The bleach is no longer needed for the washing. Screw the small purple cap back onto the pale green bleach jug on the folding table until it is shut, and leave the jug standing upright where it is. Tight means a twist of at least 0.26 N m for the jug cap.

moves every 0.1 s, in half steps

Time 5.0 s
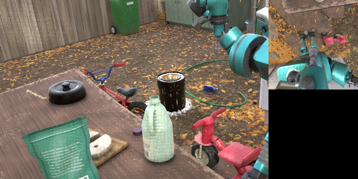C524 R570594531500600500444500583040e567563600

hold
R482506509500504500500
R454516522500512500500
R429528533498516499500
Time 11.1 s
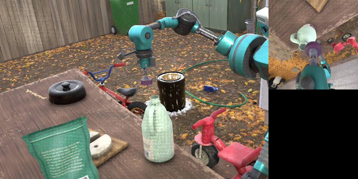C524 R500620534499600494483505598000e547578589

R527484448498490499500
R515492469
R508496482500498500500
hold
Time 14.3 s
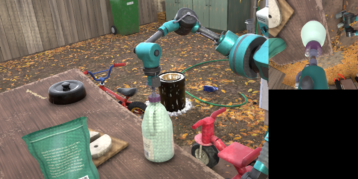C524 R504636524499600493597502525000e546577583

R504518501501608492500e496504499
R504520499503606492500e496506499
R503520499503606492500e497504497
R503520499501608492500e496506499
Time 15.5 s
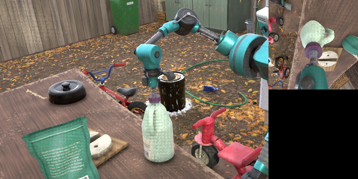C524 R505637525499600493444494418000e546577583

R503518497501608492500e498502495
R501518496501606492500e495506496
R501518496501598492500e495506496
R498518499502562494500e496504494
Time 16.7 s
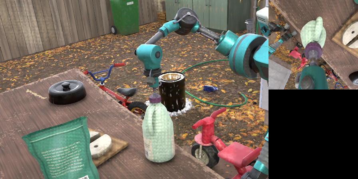C524 R505637524500600493400499491040e546577583

R500488500
R500480500
R499464502
R501444503
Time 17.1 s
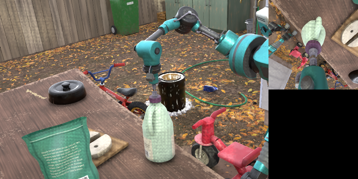C524 R505632524500600494400499492040e547575583

R501424504e508490507
R500416506e507490505
R500430506e511484498
R501448503e511486493
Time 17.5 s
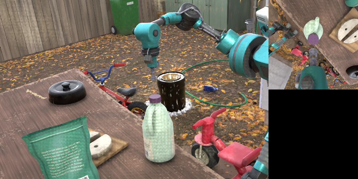C524 R505617526500600494400499492040e549572583

R500470500e504494495
R498486499
hold
hold
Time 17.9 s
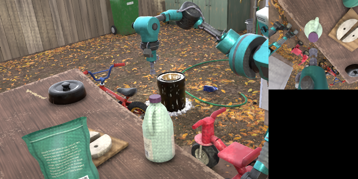C524 R505611526500600494400500492040e550571583

hold
hold
hold
hold
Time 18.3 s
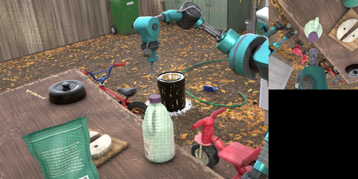C524 R505611526500600494400500492040e550571583

hold
hold
hold
hold
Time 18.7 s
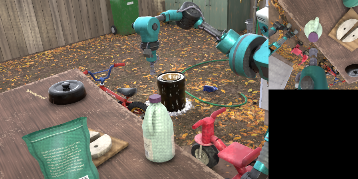C524 R505611526500600494400500492040e550571583

done
